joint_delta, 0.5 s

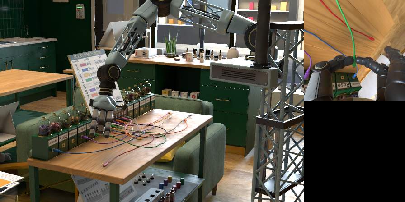R joints -22 69 43 95 -44 24 -57, 444 643 975, -18 36 -92, -68 63 38, 3, tips 0 -14 157, 30 95 176, 0 13 160, -30 94 177. Torso joints 751. Base. Camera -1015 1937 1569, 65 -73 -22, -74 -67 2

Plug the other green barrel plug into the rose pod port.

R471529456433562404633497t500515490i500500500m500476484r500500500 B500500500
